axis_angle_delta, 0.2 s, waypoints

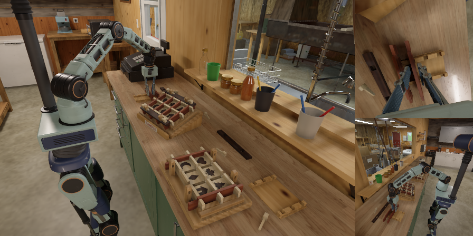R 501 413 55, 0 0 -100, -100 2 0, 26. Base. Camera 88 -966 650, 36 79 -49, 92 -40 2

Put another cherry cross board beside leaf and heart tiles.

position: 0.0 0.0 0.0; rotation: 0.49 -0.86 0.15 0.1; gripper: 0.0
base: 0.0 0.0 0.0
